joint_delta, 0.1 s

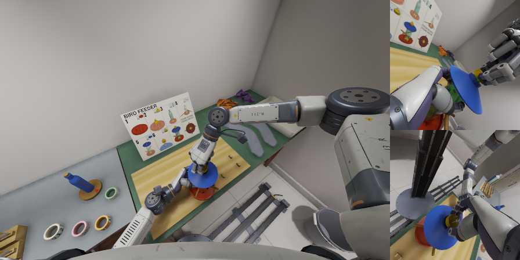R joints 93 30 -109 105 -54 62 100, 384 -38 235, 0 -2 -100, -76 65 -1, 29, tips 15 24 124, 24 68 125, 6 69 125, -10 43 56, -22 42 51. L joints -16 14 -24 103 110 -27 -16, 385 -34 149, 2 -100 0, -100 -2 0, 54, tips 15 -12 124, 24 -80 125, 6 -80 125, -10 -43 56, -22 -42 51. Torso joints 798. Base. Head -1 47. Camera 130 -1 730, 68 -1 -73, -1 -100 0

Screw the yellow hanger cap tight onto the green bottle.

R531560455581437334720485t502514497i499493498m500494498r500499500l500500500 L499500501501501499499485t503486498i499507499m500509498r500500500l500500500 B500500500 E501500
